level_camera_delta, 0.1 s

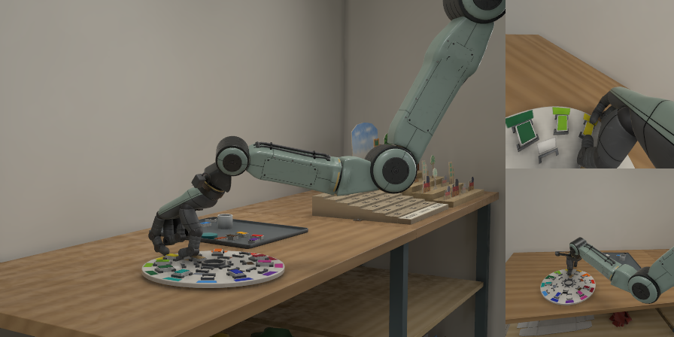R -174 346 1564, -8 99 -11, -83 0 56, 15, tips 22 32 129, 23 79 131, 8 53 77, -13 51 68. Base. Camera 364, 0 10 100, 100 0 0

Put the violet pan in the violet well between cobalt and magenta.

R500500500500500500502t500498500i500503500m500501508r500500508 B500500500
